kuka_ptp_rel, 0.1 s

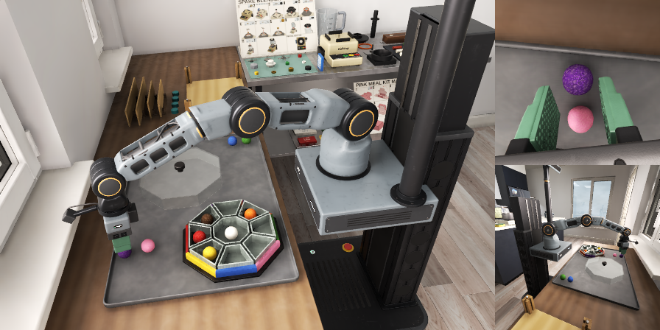R joints -16 67 42 0 66 0, 682 185 62, 8 3 -100, 28 -96 -1, 40. Torso joints 434. Base. Camera 419 869 753, -7 -80 -59, -99 12 -5

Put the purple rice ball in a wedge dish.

PTP_REL {A1 0.02, A2 0.09, A3 -0.15, A4 0.02, A5 0.07, A6 -0.02}
